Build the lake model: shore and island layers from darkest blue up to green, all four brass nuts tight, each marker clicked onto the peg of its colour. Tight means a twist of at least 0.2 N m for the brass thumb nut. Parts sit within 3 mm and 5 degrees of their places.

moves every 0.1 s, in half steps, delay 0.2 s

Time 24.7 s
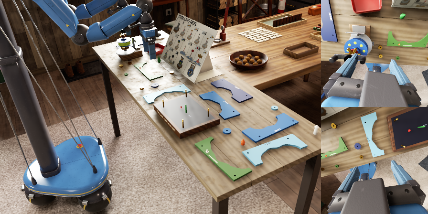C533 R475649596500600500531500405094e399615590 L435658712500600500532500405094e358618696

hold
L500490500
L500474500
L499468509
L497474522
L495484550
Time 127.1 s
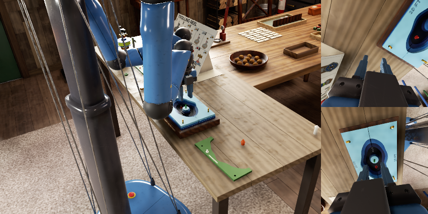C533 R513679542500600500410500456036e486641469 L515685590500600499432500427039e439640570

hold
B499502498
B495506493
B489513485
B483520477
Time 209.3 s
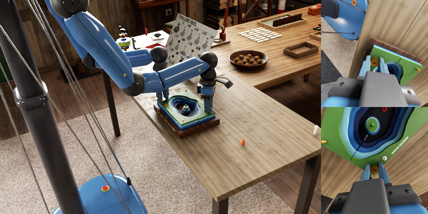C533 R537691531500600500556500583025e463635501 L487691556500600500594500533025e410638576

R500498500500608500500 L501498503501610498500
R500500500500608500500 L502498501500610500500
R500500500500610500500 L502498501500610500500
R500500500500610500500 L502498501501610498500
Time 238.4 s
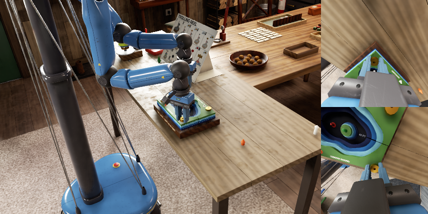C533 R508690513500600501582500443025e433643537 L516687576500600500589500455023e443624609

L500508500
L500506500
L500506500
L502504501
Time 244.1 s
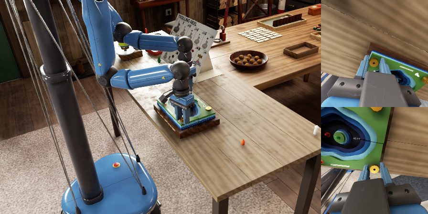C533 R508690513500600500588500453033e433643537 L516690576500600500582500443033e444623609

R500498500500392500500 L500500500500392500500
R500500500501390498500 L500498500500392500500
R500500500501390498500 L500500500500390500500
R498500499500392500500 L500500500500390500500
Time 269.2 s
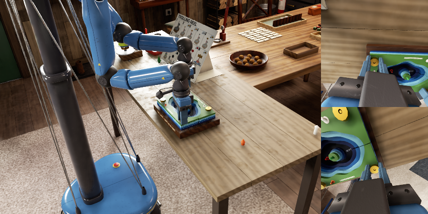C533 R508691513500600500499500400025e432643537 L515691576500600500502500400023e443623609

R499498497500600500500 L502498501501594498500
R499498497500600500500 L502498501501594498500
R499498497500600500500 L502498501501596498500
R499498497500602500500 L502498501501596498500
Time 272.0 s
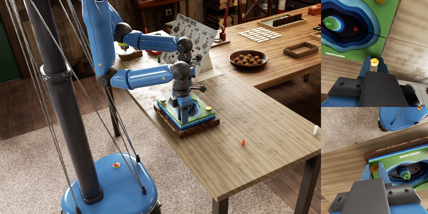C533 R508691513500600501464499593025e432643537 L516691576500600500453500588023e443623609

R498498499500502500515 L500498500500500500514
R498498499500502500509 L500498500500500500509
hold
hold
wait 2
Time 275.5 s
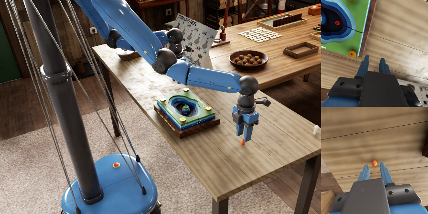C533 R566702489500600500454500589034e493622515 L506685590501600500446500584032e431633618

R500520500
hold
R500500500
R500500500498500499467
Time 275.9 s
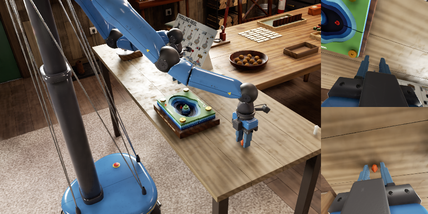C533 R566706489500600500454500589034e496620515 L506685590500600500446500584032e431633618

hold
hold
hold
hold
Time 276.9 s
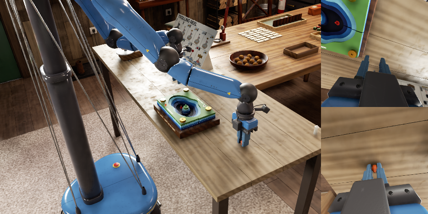C533 R566705489500600499454501589016e494621515 L506685590500600500446500584032e431633618

R445464540502478501500
R429464553500472500500
R420464559499470502500
R418466562501468503500
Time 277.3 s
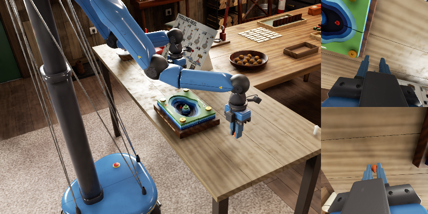C533 R556697497501600500442501581016e479632522 L506685590500600500446500584032e431633618

R419468561501468503500
R419468561502468501500
R416470561502468501500
R416470561501468503500
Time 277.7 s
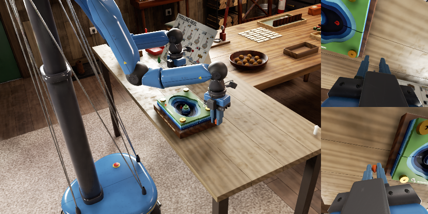C533 R536688512501600500422501563016e460641530 L506685590500600500446500584032e431633618

R416472561501468503500
R417474564502468501500
R417476564502468501500
R415480563501468503500
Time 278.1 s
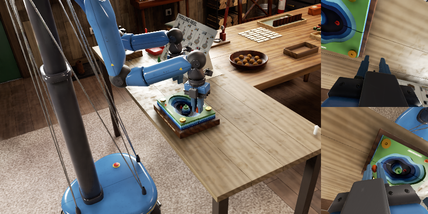C533 R517682526501600500409501542016e442643535 L506685590500600500446500584032e431633618

R414486564501468503500
R415492563502468501500
R417496559502468501500
R434506549502474501500
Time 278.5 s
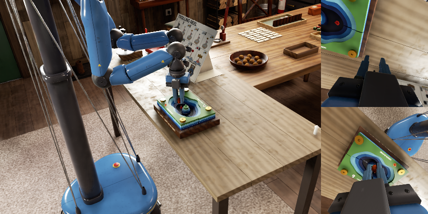C533 R501679538500600499402500522016e424642535 L506685590500600500446500584032e431633618

R454514534502484501500
R477514518502492501500
R494512505
hold
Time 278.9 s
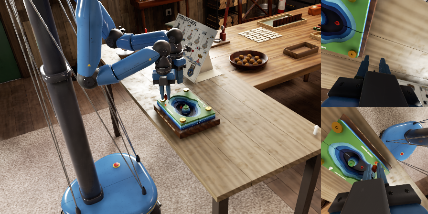C533 R490681545500600500400500508016e414640531 L506685590501600500446500584032e431633618

hold
hold
hold
hold
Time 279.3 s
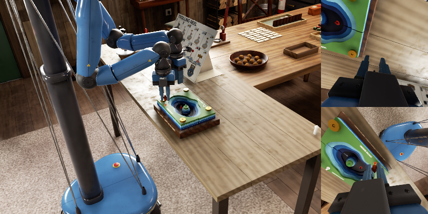C533 R490682545500600500400500508016e414640531 L506685590500600500446500584032e431633618

hold
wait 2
R500502500
hold
hold
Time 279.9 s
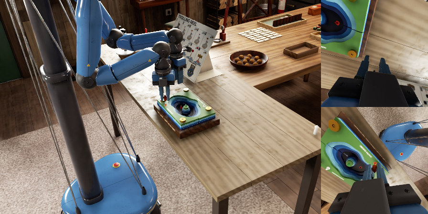C533 R490682545500600500400500508016e414640531 L506685590500600500446500584032e431633618

hold
R498508506
R498520510
R499522509
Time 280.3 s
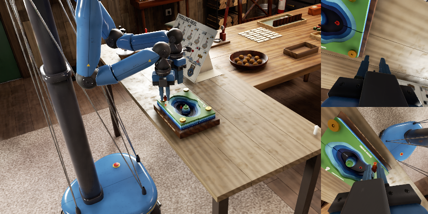C533 R490683546500600500400500508016e413640530 L506685590500600500446500584032e431633618

R499518504
R501514503
R500514500
R500512500
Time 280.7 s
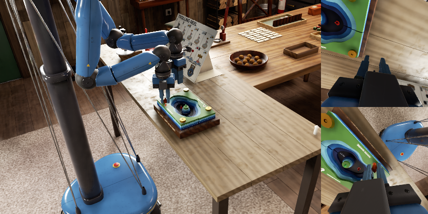C533 R490688547500600500400500508016e413640530 L506685590500600500446500584032e431633618

R500510500
R500510500
R500510500
R500506500
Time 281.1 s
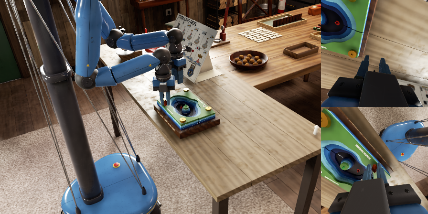C533 R490690547500600500400500508016e413640530 L506685590500600500446500584032e431633618

hold
R499502502
R499500502
hold
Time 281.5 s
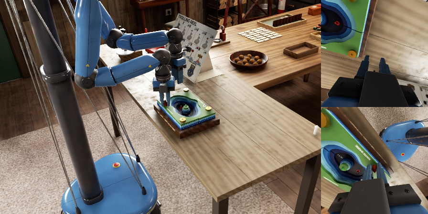C533 R490691547500600500400500508016e413640530 L506685590501600500446500584032e431633618

hold
hold
R499500502500500500515
hold
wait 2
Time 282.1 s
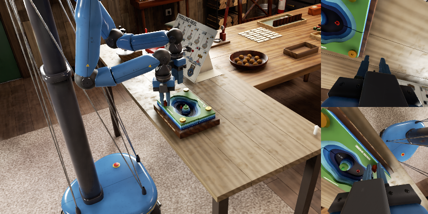C533 R490691547500600500400500508016e413640530 L506685590500600500446500584032e431633618

R500500500
hold
R500492500
R500478500
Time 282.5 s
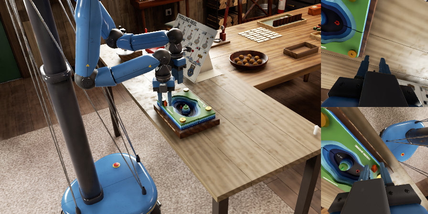C533 R490691547500600500400500508031e413640530 L506685590500600500446500584032e431633618

R497466501
R493460503500498500500
R475464507500492500500
R451474515500482500500
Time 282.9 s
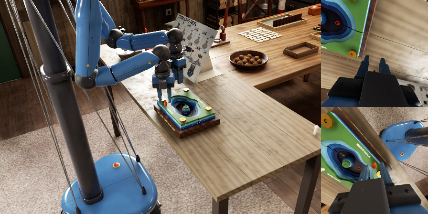C533 R489683548500600500400500507031e413640529 L506685590500600500446500584032e431633618

R443484516500480500500
R452490513500484500500
R471496507500490500500
R489498502
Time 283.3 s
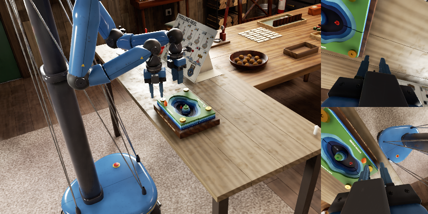C533 R479680550501600500400500495031e405637523 L506685590501600500446500584032e431633618

hold
R502500501
hold
B501503500
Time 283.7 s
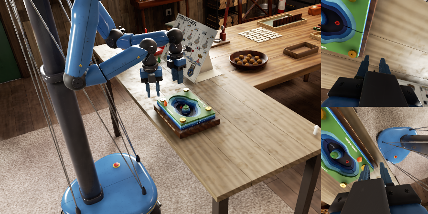C533 R478680551500600500400500493031e404636522 L506685590500600500446500584032e431633618

B502510500
B503519500
B505529500
B507539500
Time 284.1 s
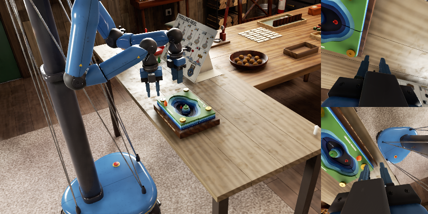C533 R477680554500600500400500493031e403636526 L505685593500600501446500584032e430633622

B509547501
B510553501
B510558500
B511562500
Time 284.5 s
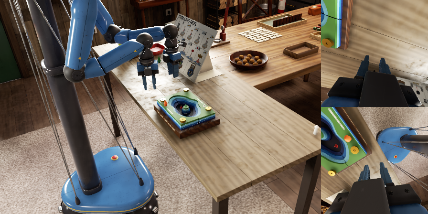C533 R470680578500600500400500493031e398636546 L499685618500600500446500584032e425633642

B512564500
B512565500
B511564500
B511561501
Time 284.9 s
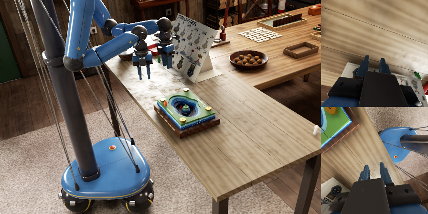C533 R462680606500600500400500493031e390636574 L491685645500600500446500584032e417633669

B510557501
B509551500
R501500496502500501500 B508543500
B506535500
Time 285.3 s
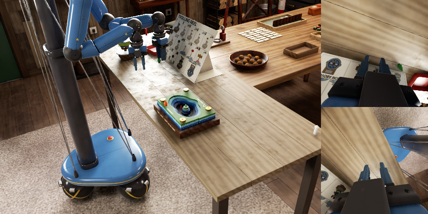C533 R456680628500600499400500493031e383636598 L485685668501600500446500584032e410633694

B504526500
B503517500
hold
hold
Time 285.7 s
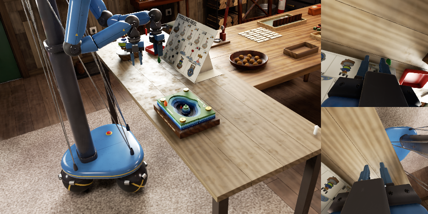C533 R453680640500600500400500493031e380636611 L481685680501600500446500584032e406633706

hold
hold
R499500502
hold
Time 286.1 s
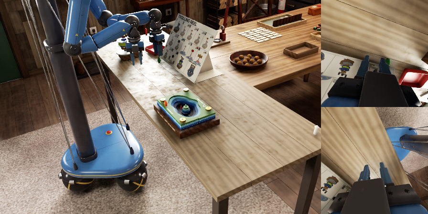C533 R453680639500600500400500493031e380636611 L482685678500600500446500584032e407633706

hold
hold
hold
hold
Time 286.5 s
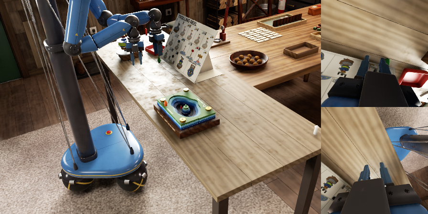C533 R453680640500600500400500493031e380636611 L482685679501600500446500584032e406633706

R504500508500494500507 L496500519500498500496
R510502521498486499500 L491500545500494500500
R517504536498476499500 L489500572500490500500
R521504544500470500500 L487498593500488500500
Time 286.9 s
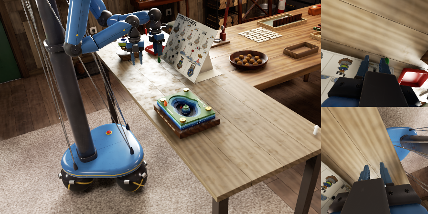C533 R454680641500600500401500488031e382637610 L481685683501600500444500583032e405634708

R523506548500468500500 L483500602500488500500
R523506550500466500500 L481500604500488500500
R523506550502464501500 L484500603502488501500
R525506549502464501500 L484500603502486501500
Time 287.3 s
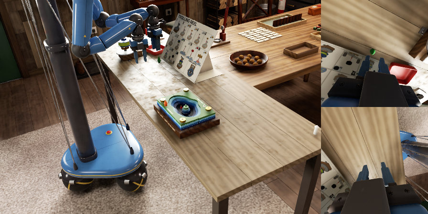C533 R459681652500600499407500464038e392640611 L477685705501600500437501578028e398638716

R525506549500466500500 L481500604502486501500
R525506552501466498500 L483500605500488500500
R525506552501466498500 L483500605500488500500
R525506549500466500500 L483500605502486501500
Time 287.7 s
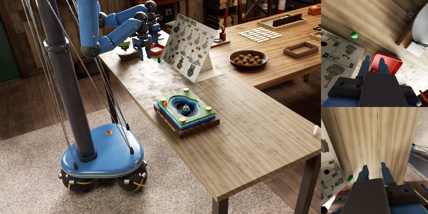C533 R464683663500600500420500440038e402643615 L473685728500600499429501571028e394639723

R525506549500464500500 L483500605503486499500
R525506549502464501500 L483498605501486498500
R525506549502466501500 L483498605500486500500
R523506550500466500500 L483498605502488501500
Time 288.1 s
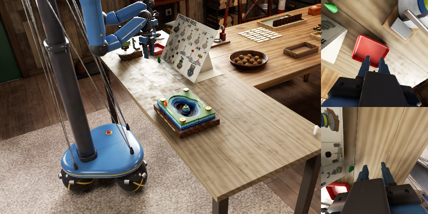C533 R470685674500600500439500421038e411644622 L469685752501600500422501563028e393639729

R523506550500466500500 L483500605502488501500
R525506549500466500500 L484500603502486501500
R525506549501464498500 L484500603502486501500
R523506548501464498500 L483498605501488498500
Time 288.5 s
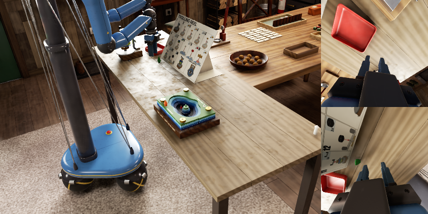C533 R475686685500600499462499407038e419643630 L465685775500600500416500555028e396637737

R522508545500466500500 L483498605501488498500
R520510541500470500500 L481498604502486501500
R516512533502478501500 L483498605502486501500
R510514524502486501500 L483500605500488500500
